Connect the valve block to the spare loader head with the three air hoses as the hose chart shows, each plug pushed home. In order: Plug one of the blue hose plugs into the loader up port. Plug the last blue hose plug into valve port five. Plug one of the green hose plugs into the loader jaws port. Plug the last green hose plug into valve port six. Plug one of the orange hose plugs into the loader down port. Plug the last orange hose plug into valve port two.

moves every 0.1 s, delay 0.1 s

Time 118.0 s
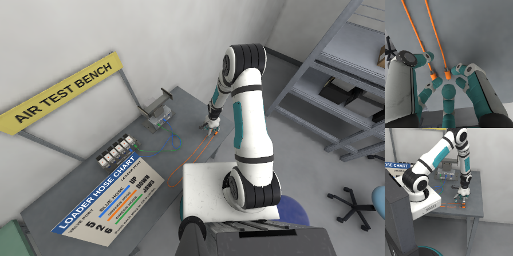C561 R537729375501600500522500598053t500440646i521493647m514519647r512483593l479493647e541571341

R501516496
R501513499
R500508500
R500503500
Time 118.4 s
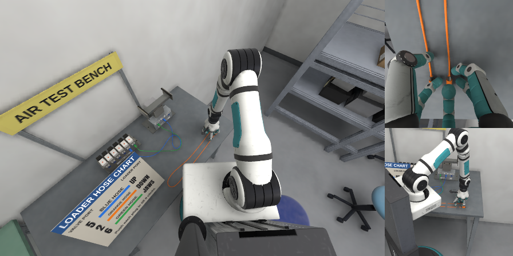C561 R537736373500600500507500600054t500440646i521493647m514519647r512483593l479493647e541576344

R501502499
Rm502502500
hold
Rm503503500
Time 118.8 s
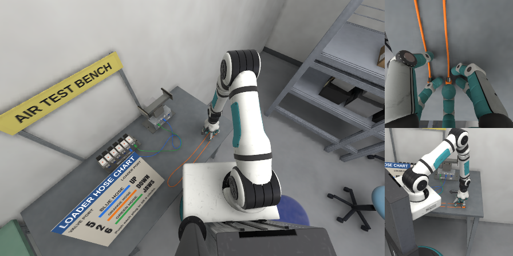C561 R537737374500600499507501600054t500440646i521493647m514519646r512483593l479493647e541577344

R501501498501500500500
Ri500501500
Rm500500501
R501501499m499498501l499499501
